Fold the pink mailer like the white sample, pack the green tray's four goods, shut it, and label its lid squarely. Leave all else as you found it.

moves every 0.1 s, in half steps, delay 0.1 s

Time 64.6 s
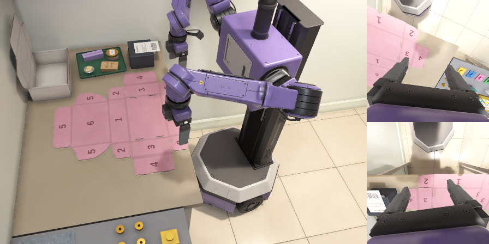C550 R501727519500600500537500407094e518645597 L501708418500600500537500407094e585658407

hold
B500500503
B499500510
B498500520
L502500499 B497500532
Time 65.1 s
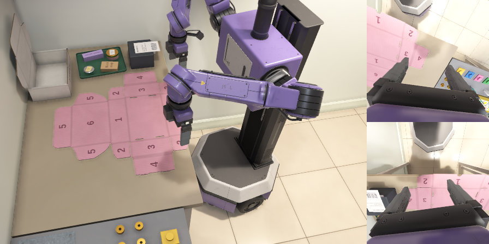C550 R502727517500600500540500408094e516645596 L506708415500600500540500408094e588658407

L503500498 B496500542
L503500498 B496500551
R502500499 B495500559
B494500567
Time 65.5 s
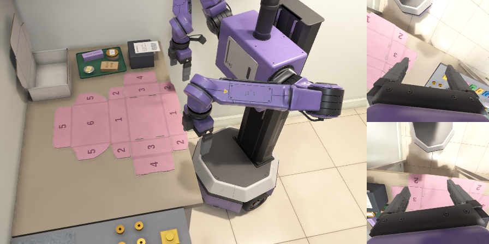C550 R505727506500600500551500414094e509645586 L522708406500600500551500414094e605658408

R502500499 B493500573
R502498499 L503498500 B493499578
B493499582
L502500499 B492499585
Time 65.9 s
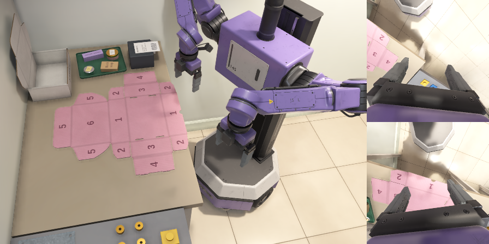C550 R513727489500600500569500427094e500645568 L552708395500600500569500427094e633659415

B492499587
B492499587
B492499585
B493499582
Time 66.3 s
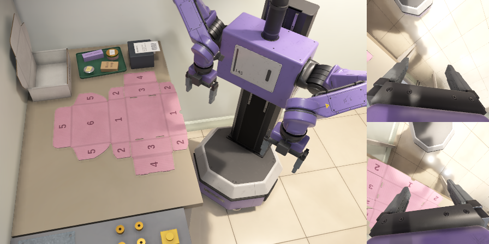C550 R527727473500600500584500446094e495645546 L587708391500600500584500446094e661659430

R500500500 B493499578
B494499573
B494500567
B495500559
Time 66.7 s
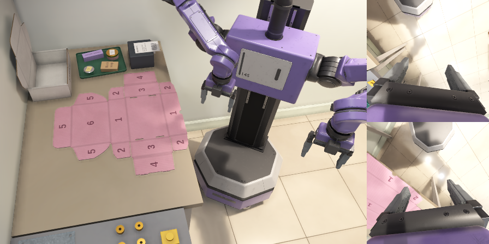C550 R542727462500600500594500465094e495645526 L618708394500600500594500465094e682659448

R498500501 B495500551
L496500501 B496500542
B497500532
R498500501 B498500521
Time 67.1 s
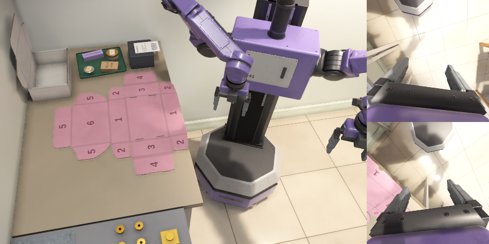C550 R552727457500600500597500478094e497645515 L636708400500600500597500478094e692659461

B499500511
L497498500 B505500503
R498500501 L497498500 B516500500
B530500499
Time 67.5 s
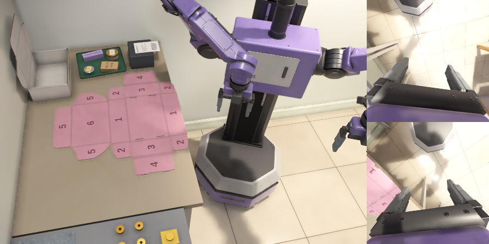C550 R552726454500600499598500479094e497645512 L637707398500600499598500479094e692658461

B543500500
B554500500
B561500500
B565500500
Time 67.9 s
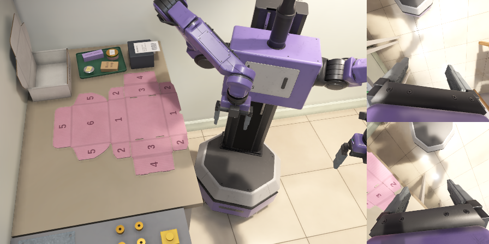C550 R548727435500600500598500479094e493645492 L632708378500600500598500479094e688658441

B566500499
B563500499
B556500499
B546500500
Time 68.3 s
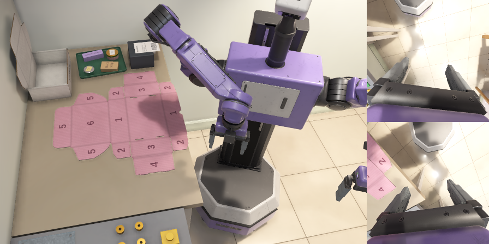C550 R542727409500600500598500479094e487645467 L626709352500600500598500478094e682658416

B534500500
B520500500
B507500498
B500500493
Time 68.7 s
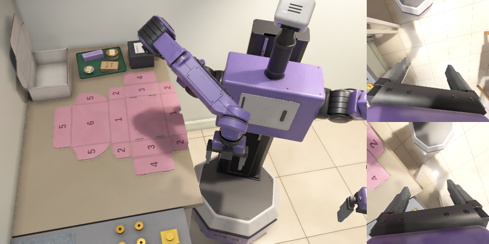C550 R540727400500600500598500478094e485645458 L624708343500600500598500478094e680658406

B499500484
R498500501 B500500473
L496502495 B500500464
R496502498 L495502497 B500500456
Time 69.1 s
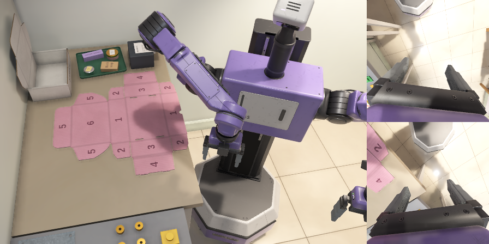C550 R535727404500600500596500472094e484645465 L616708341500600500596500472094e675658401

B500500448
B500500440
B500500434
R498500501 B500500428
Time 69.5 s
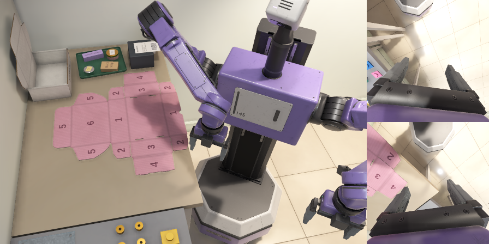C550 R524727413500600500590500457094e483645482 L593708339500600500590500457094e661658387

B500500423
L498500501 B500500419
B500500416
B500500413
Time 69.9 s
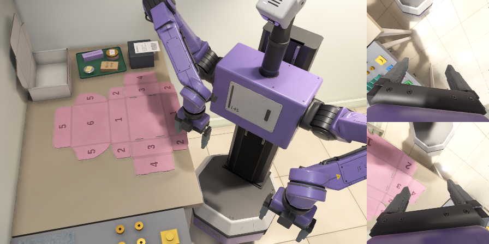C550 R511727429500600500578500438094e486645505 L562708341500600500578500438094e639658372

B500500412
B500500412
B500500412
B500500414
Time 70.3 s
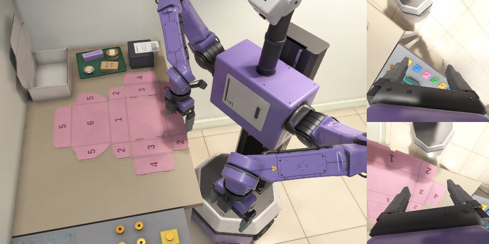C550 R500727452500600500558500419094e496645529 L524708353500600500558500419094e611658363

B500500417
B500500421
B500500426
B500500432
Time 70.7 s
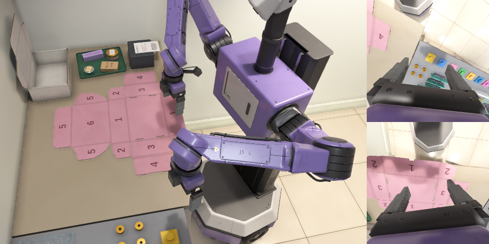C550 R497727469500600500541500409094e510645547 L501708367500600500541500409094e585658360

B500500439
B500500446
L502500499 B500500454
B500500462
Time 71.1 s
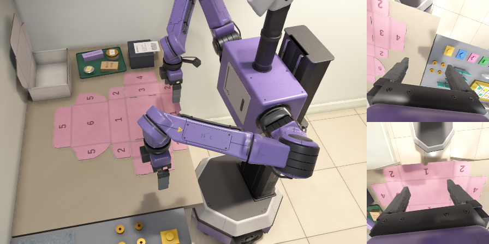C550 R497727483500600500526500404094e522645559 L485708382500600500526500403094e566658362

B500500471
R499500498 B500500480
L502498499 B500500489
R500500497 L502500496
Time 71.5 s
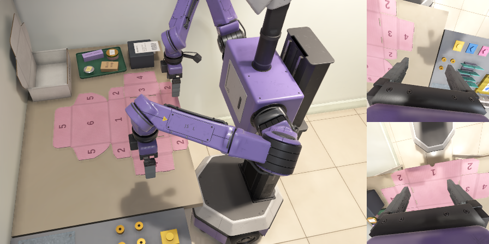C550 R497727489500600500520500402094e527645562 L479708389500600500520500402094e559658363

hold
hold
hold
hold
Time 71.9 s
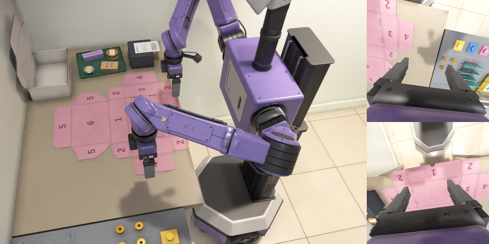C550 R497727488500600500520500402094e527645562 L479708388500600500520500402094e559658363

R463514521500500500485e467530526 L486526511500500500485
R424530542500500500471e440560547 L472554522500500500469
R392542560e432574553 L459578532
R382548567500500500485e447564542 L453584534500500500486
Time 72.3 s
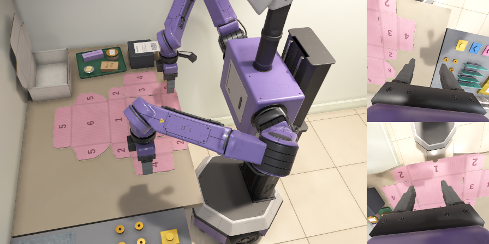C550 R488730493500600500520500402065e520653568 L476715391500600500520500402063e555660364

R384546566e459552529 L456584535
R388544565501500502486e465546520 L461582531501502502484
R386544565e466544514 L461580531
R384546566501502502486e465544507 L456582532500502500485
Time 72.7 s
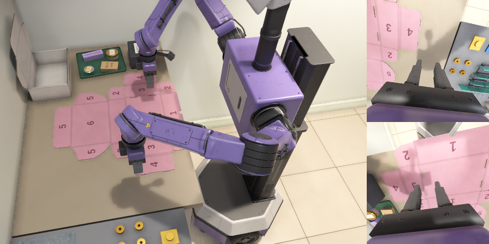C550 R469738504501600500520500402036e513661572 L469729396500600500519500402033e546663366

R382546567 L455582533
R384546566501500502487 L456582535500500500489
R384544566 L459582532
R387546564500500503492 L461584531501500502495
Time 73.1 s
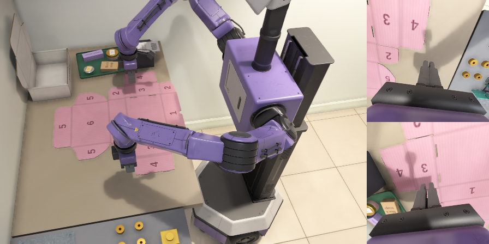C550 R449746516501600500519500402008e507668571 L461743402501600500519500402004e536668371

R404564553e458550485 L469588525e454540519
R426580538e459552487 L478588517e463542511
R455572520 L490570510e475532504
R478550507 L497548502e486520501
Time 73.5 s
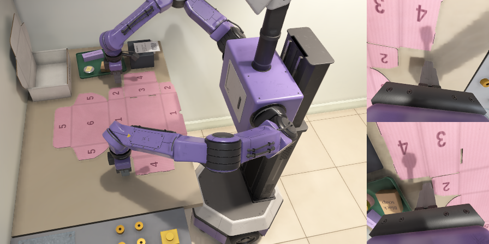C550 R434759523501600500519500402000e500676569 L457759406501600500519500402000e529675374

R493522501 L500522500e494510499
L503510500
R500510500
hold
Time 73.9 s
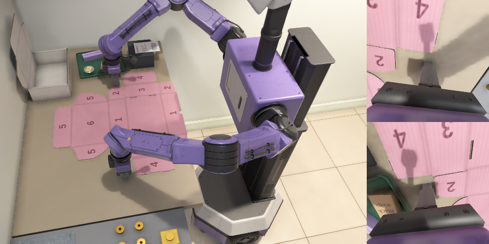C550 R434760523499600500519500402000e499677569 L456760406499600500519500402000e528676374

hold
R504504479 L501504502
R509500460 L501500502
R514500433 L501498504
R515500419 L501498504
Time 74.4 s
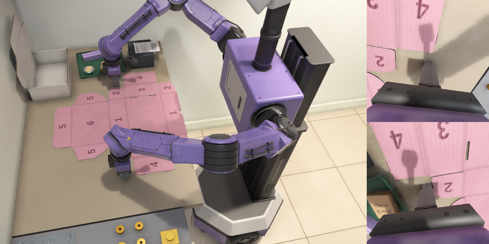C550 R435760517500600500519500402000e498676566 L457760406500600500519500402000e528676374

R515500422e482492458 L499498506
R514500433e484494464 L498500507
R509500457e490498477
hold
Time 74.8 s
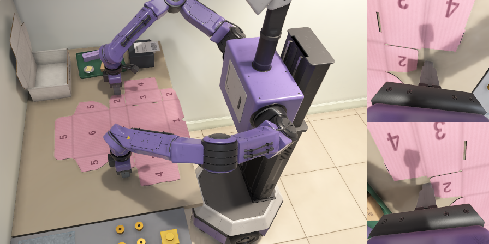C550 R437760507500600500519500402000e496675560 L456760407500600500519500402000e528675374

R502500493
hold
hold
R500500500500498500500 L513500507500498500500
R501500502500494500500 L521500514500494500500
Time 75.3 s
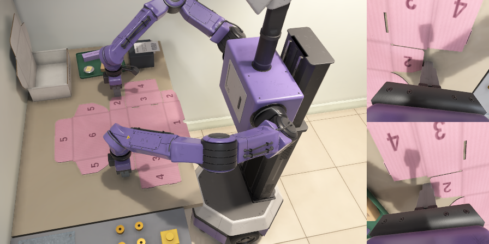C550 R437760506500600500519500402000e496675559 L456760407500600500519500402000e528675374

R502500499 L521500517
R503496498 L511496511
R502486496 L502486509
R503472490 L499472508500500500500
